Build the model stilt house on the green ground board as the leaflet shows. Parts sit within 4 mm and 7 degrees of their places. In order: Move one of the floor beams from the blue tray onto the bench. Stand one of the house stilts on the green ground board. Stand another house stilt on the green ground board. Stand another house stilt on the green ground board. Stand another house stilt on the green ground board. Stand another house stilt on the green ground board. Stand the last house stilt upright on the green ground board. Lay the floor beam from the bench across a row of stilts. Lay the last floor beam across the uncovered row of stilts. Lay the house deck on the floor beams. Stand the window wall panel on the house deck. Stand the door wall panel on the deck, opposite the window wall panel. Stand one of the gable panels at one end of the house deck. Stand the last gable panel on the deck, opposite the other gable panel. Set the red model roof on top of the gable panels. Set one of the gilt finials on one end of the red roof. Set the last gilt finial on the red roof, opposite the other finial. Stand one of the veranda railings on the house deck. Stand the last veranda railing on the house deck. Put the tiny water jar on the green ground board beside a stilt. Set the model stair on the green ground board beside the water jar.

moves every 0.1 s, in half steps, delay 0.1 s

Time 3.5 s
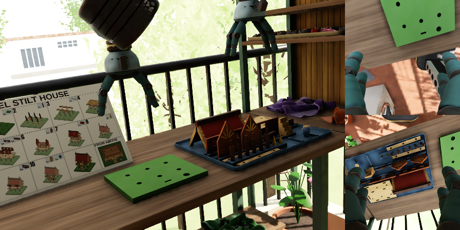C514 R551520496500600500404500473112t519434631i519566631m481566631r481434631e630473494 L464544451500600500596500527112t519566631i519434631m481434631r481566631e482493376

B510550485
L504498499 B508545487
B507538489
B506531491
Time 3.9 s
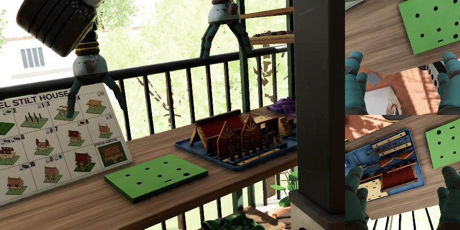C514 R534520496501600500403500478112t519434631i519566631m481566631r481434631e612473490 L444544455500600500597500522112t519566631i519434631m481434631r481566631e458493379

B504522494
B502513496
hold
hold
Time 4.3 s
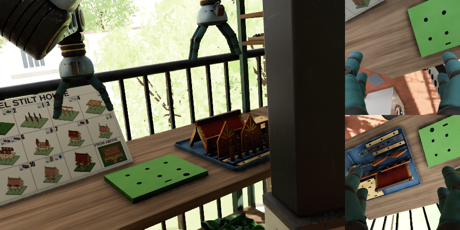C514 R527520496500600500402500479112t519434631i519566631m481566631r481434631e604473489 L437544457500600500598500521112t519566631i519434631m481434631r481566631e448493381

hold
hold
hold
hold
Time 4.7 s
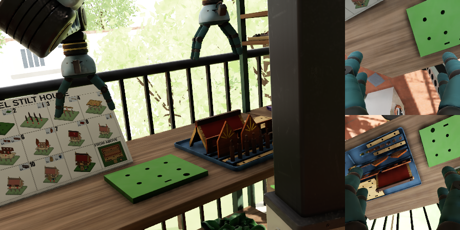C514 R528520496500600500402500479112t519434631i519566631m481566631r481434631e604473488 L438544456500600500598500521112t519566631i519434631m481434631r481566631e448493381

R502504499 L502504499
R504516499e500518500 L504514499e500518503
R506532498e500534500 L506530498e500534503
R506550498e499550498 L504548499e500550503
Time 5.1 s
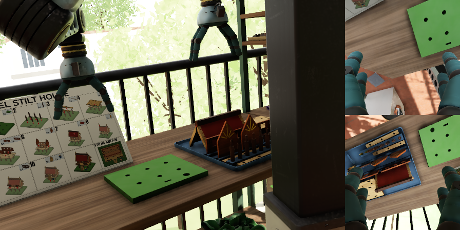C514 R528522496500600500402500479112t519434631i519566631m481566631r481434631e604473488 L438545456500600500598500521112t519566631i519434631m481434631r481566631e448494381

R502564499e499558498 L502564499e501556502
R502564499e499560498 L502566499e501558502
R502560499e499558498 L502560499e501558502
R503556497e500556500 L503556497e500556500
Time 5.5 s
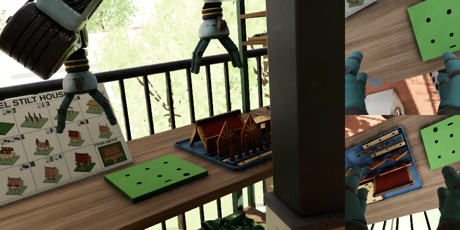C514 R528531496500600500402500479112t519434631i519566631m481566631r481434631e604482488 L438555457500600500598500521112t519566631i519434631m481434631r481566631e448502381

R503554497e500556500 L503554497e498556501
R503554497e498556501 L503554497e498556501
R502556499e498556501 L502554499e498558501
R502556499e498558501 L502554499e500558503
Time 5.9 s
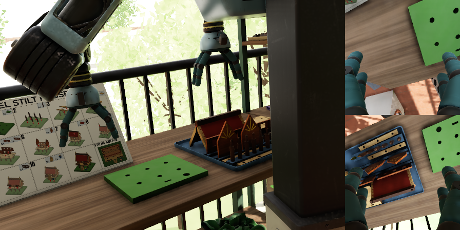C514 R528540496500600500402500479112t519434631i519566631m481566631r481434631e604490488 L438564457500600500598500521112t519566631i519434631m481434631r481566631e448511381

R502556499e500558500 L502554499e500558503
R504556499e500558500 L503554497e500558503
R504550499e498554501 L503550497e498556501
R504538499e498546501 L503538497e497550503
